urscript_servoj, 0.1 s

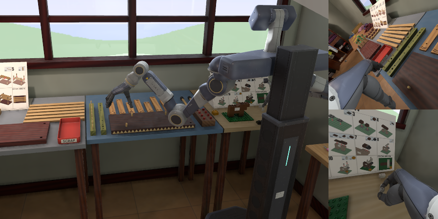R joints 106 67 -116 126 16 -55 96, 406 -343 64, 35 25 -90, 69 -72 7, 4, tips 15 34 124, 16 60 125, 6 45 63, -10 43 56, -22 42 51. L joints 34 48 16 90 -19 -98 3, 433 580 167, 0 0 -100, -50 -87 0, 96, tips 15 12 123, 21 -106 124, 4 -106 125, -13 -107 122, -28 -104 102. Torso joints 525. Base. Camera -1062 970 804, 85 -36 -39, -38 -92 3
servoj([1.8489, 1.1696, -2.0230, 2.1981, 0.2878, -0.9587, 1.6751]) # right
rq_move(245) # right
set_thumb([0.015, 0.034, 0.124]) # right
set_index([0.016, 0.060, 0.125]) # right
set_middle([0.006, 0.045, 0.063]) # right
set_ring([-0.010, 0.043, 0.056]) # right
set_little([-0.022, 0.042, 0.051]) # right
servoj([0.5902, 0.8328, 0.2731, 1.5653, -0.3235, -1.7155, 0.0486]) # left
rq_move(0) # left
set_thumb([0.015, 0.012, 0.123]) # left
set_index([0.021, -0.106, 0.124]) # left
set_middle([0.004, -0.106, 0.125]) # left
set_ring([-0.013, -0.107, 0.122]) # left
set_little([-0.028, -0.104, 0.102]) # left
set_torso([0.525])
set_base([0.000, 0.000, 0.0000])

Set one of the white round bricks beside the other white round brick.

servoj([1.7982, 1.1871, -2.1122, 2.2630, 0.1741, -1.0285, 1.8232]) # right
rq_move(255) # right
set_thumb([0.016, 0.040, 0.123]) # right
set_index([0.017, 0.054, 0.124]) # right
set_middle([0.006, 0.045, 0.064]) # right
set_ring([-0.010, 0.042, 0.057]) # right
set_little([-0.021, 0.041, 0.053]) # right
servoj([0.5903, 0.8351, 0.2727, 1.5654, -0.3240, -1.7180, 0.0483]) # left
set_torso([0.524])
set_base([0.000, 0.000, -0.0001])
